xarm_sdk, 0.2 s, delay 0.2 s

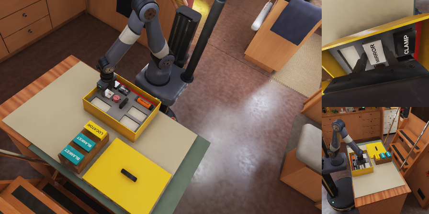R 343 -163 100, 0 1 -100, -100 -1 0, 51. Base. Camera 985 354 1191, -56 -16 -81, -52 83 19
arm.set_servo_cartesian([343.5, -163.4, 99.9, -180.0, 0.4, -89.3])
arm.set_gripper_position(395)
base.move(0.0, 0.0, 0.0)

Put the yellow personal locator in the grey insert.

arm.set_servo_cartesian([373.3, -149.1, 143.3, -179.8, 0.3, -89.3])
arm.set_gripper_position(499)
